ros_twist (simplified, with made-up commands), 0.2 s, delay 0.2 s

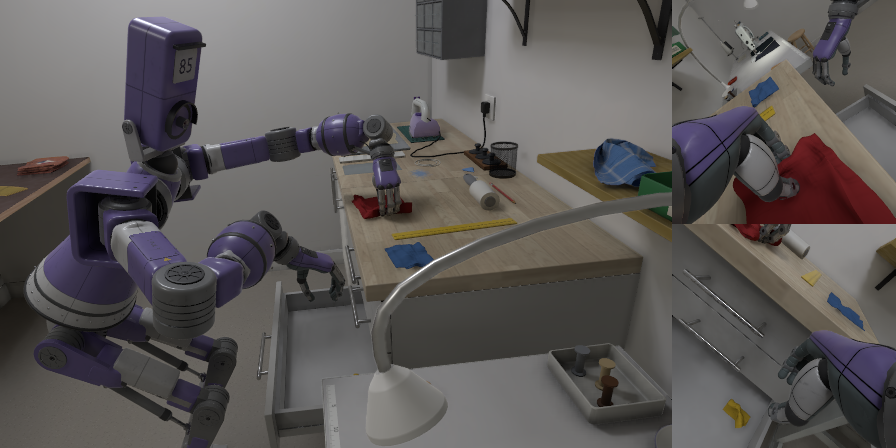R 469 -147 784, 6 1 -100, 99 15 6, 35, tips 15 22 124, 21 72 125, 4 72 126, -13 72 121. L 656 78 886, 0 0 -100, -6 100 0, 19, tips 14 -22 125, 21 -54 126, 4 -57 126, -12 -58 122. Base. Camera 485 -1078 1368, 3 91 -40, 99 -7 -8

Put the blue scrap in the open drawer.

right_twist: {linear: {x: 0.010, y: -0.013, z: 0.231}, angular: {x: -0.04, y: 0.03, z: -0.04}}
right_gripper: {position: 0.035}
right_thumb: {thumb_x: 0.000, thumb_y: 0.000, thumb_z: 0.000}
right_index: {index_x: 0.000, index_y: 0.000, index_z: 0.000}
right_middle: {middle_x: 0.000, middle_y: 0.000, middle_z: 0.000}
right_ring: {ring_x: 0.000, ring_y: 0.000, ring_z: 0.000}
left_twist: {linear: {x: 0.000, y: 0.000, z: 0.000}, angular: {x: 0.00, y: 0.00, z: 0.00}}
left_gripper: {position: 0.000}
left_thumb: {thumb_x: 0.000, thumb_y: 0.000, thumb_z: 0.000}
left_index: {index_x: 0.000, index_y: 0.000, index_z: 0.000}
left_middle: {middle_x: 0.000, middle_y: 0.017, middle_z: -0.002}
left_ring: {ring_x: 0.000, ring_y: 0.020, ring_z: 0.000}
cmd_vel: {linear: {x: 0.000, y: 0.000}, angular: {z: 0.00}}
